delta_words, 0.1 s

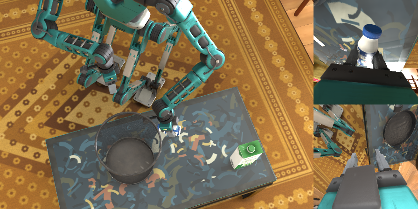R -143 1507 725, 6 99 -14, 35 -15 -92, 55. L 129 1718 602, 30 95 -12, 15 8 98, 42. Camera 2181, 3 92 39, 100 -3 0

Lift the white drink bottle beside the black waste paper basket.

R right 1 down 3 near 1 tipaway 1 L left 16 up 24 away 7 tipnear 1 ccw 1 tipleft 5 close 10
